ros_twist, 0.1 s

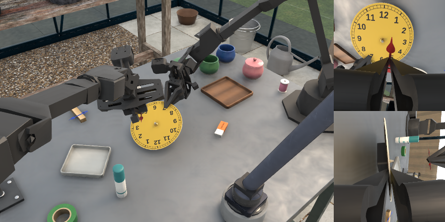R 338 -72 75, -28 88 -38, -10 36 93, 2. L 310 42 136, 28 -48 -83, 63 75 -22, 2. Camera -184 406 636, 57 -52 -64, -67 -74 0

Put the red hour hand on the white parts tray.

right_twist: {linear: {x: 0.004, y: -0.012, z: -0.085}, angular: {x: -0.18, y: -0.02, z: -0.01}}
right_gripper: {position: 0.001}
left_twist: {linear: {x: 0.050, y: 0.146, z: -0.071}, angular: {x: 0.37, y: 0.19, z: 0.00}}
left_gripper: {position: 0.000}
